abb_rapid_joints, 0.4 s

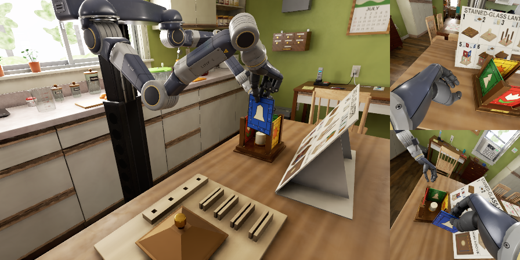R joints 5 58 -12 63 49 -98 -38, 594 -69 256, -12 13 -98, 50 87 5, 0, tips 15 41 124, 24 53 125, 7 54 125, -10 42 56, -20 38 56. L joints 63 82 -129 83 40 5 100, 551 244 98, 15 -66 -73, -97 -22 1, 16, tips 15 -31 124, 21 -62 126, 4 -62 125, -12 -63 122, -28 -65 109. Torso joints 700. Base. Camera 751 -760 439, -47 80 -39, 87 49 -5
T_ROB_R: MoveAbsJ [5.4,58.4,-12.2,62.6,48.9,-97.6,-37.6], vmax, fine, tool0;
T_ROB_R: g_MoveTo 0.0;
T_ROB_R: Set_thumb [15.1,41.1,123.9];
T_ROB_R: Set_index [24.3,52.8,125.4];
T_ROB_R: Set_middle [6.8,53.6,125.1];
T_ROB_R: Set_ring [-9.7,41.8,56.2];
T_ROB_R: Set_little [-20.0,38.1,55.7];
T_ROB_L: MoveAbsJ [63.0,81.9,-128.9,83.5,40.0,4.7,99.5], vmax, fine, tool0;
T_ROB_L: g_MoveTo 15.8;
T_ROB_L: Set_thumb [15.1,-31.4,124.5];
T_ROB_L: Set_index [20.9,-62.1,125.6];
T_ROB_L: Set_middle [4.1,-62.3,125.2];
T_ROB_L: Set_ring [-12.4,-63.1,121.7];
T_ROB_L: Set_little [-27.7,-65.2,109.4];
Set_torso [699.9];
Set_base [0.0,0.0,0.0];

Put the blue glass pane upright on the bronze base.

T_ROB_R: MoveAbsJ [-1.6,63.7,-13.3,56.4,54.5,-101.3,-44.5], vmax, fine, tool0;
T_ROB_R: Set_thumb [18.8,67.6,110.5];
T_ROB_R: Set_index [20.8,39.3,118.7];
T_ROB_R: Set_middle [5.5,41.7,118.0];
T_ROB_R: Set_ring [-9.9,42.0,55.7];
T_ROB_R: Set_little [-19.4,38.6,55.3];
T_ROB_L: g_MoveTo 15.6;
T_ROB_L: Set_thumb [15.2,-31.3,124.5];
T_ROB_L: Set_index [21.0,-62.3,125.7];
T_ROB_L: Set_middle [4.1,-61.9,125.4];
T_ROB_L: Set_ring [-12.4,-63.0,121.7];
Set_base [0.0,0.1,0.0];
